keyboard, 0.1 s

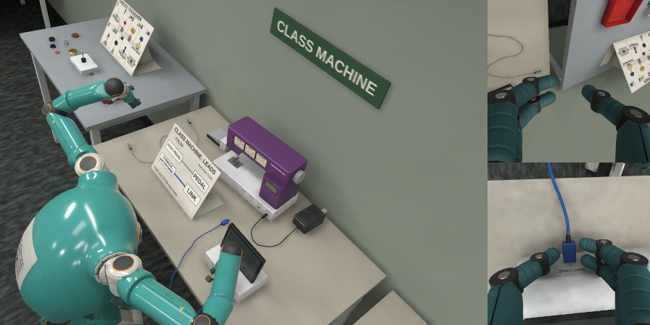R 97 1368 731, -4 100 5, -62 -7 78, 24, tips 0 -20 144, 12 20 146, -12 22 146. L -351 1104 1461, 11 69 72, -58 -54 61, 31, tips 0 25 145, 12 -24 146, -12 -24 146. Base. Camera 1418, 9 70 71, 99 -13 0

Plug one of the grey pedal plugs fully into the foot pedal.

R> r13 l2 z3 thumb 0 -2 0 index 0 2 0
